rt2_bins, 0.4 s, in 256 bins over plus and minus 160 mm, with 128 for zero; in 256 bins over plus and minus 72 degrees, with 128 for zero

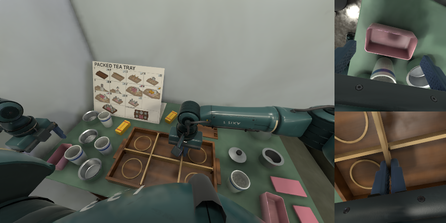R 359 15 71, -6 0 -100, -1 100 0, 5. L 242 523 91, 0 0 -100, 99 14 0, 109. Base. Camera 110 20 528, 71 17 -69, 24 -97 0

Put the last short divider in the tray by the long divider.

0 131 128 120 128 127 128 255 128 128 128 128 128 128 1 128 128 128
